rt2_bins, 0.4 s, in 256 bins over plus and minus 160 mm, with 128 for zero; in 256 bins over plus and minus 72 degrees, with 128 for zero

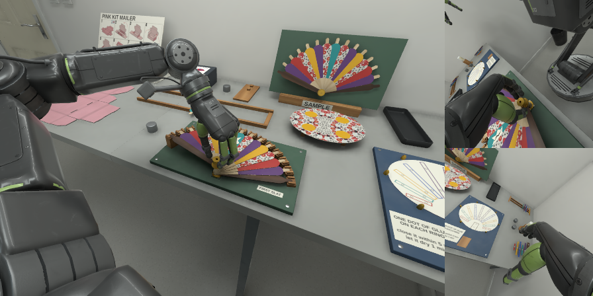R 440 -385 1163, 0 0 -100, 100 0 0, 96, tips 15 -12 123, 21 106 124, 4 106 125, -13 107 122, -28 104 102. L 365 263 933, 0 0 -100, 10 99 0, 27, tips 15 -26 125, 24 -68 125, 6 -68 125, -10 -40 66, -22 -39 60. Base. Head 35 40. Camera 90 49 1251, 63 44 -64, 58 -82 0

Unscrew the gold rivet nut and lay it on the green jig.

0 129 128 128 128 128 128 0 128 128 128 128 128 128 128 128 128 128 128 128 128 128 128 128 128 127 128 128 43 184 128 128 128 128 128 128 128 128 128 128 128 128 128 128 128 128 128 128 128 128
